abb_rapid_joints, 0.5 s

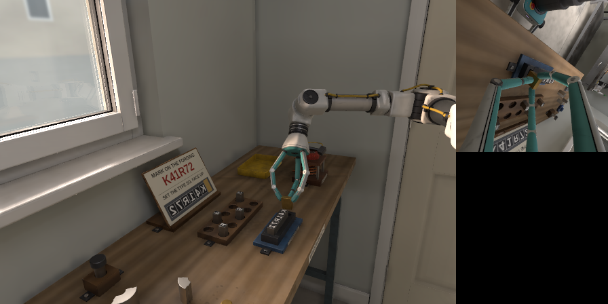R joints 87 79 -79 112 126 -78 -58, 472 -279 72, -9 63 -77, 8 78 62, 17, tips 0 -2 198, 18 10 199, -20 11 199. Torso joints 290. Base. Camera 211 502 499, 48 -81 -32, -87 -50 -4
MoveAbsJ [86.8,79.3,-78.9,111.8,125.8,-77.8,-57.7], vmax, fine, tool0;
g_MoveTo 17.4;
Set_thumb [0.0,-2.3,197.7];
Set_index [17.7,9.8,199.2];
Set_middle [-20.1,10.9,198.7];
Set_torso [289.7];
Set_base [0.0,0.0,0.0];

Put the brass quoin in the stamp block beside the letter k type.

MoveAbsJ [80.6,81.9,-79.4,107.0,138.0,-70.9,-69.7], vmax, fine, tool0;
g_MoveTo 2.3;
Set_thumb [0.0,-1.1,197.7];
Set_index [0.8,7.5,194.2];
Set_middle [-3.9,8.4,193.7];
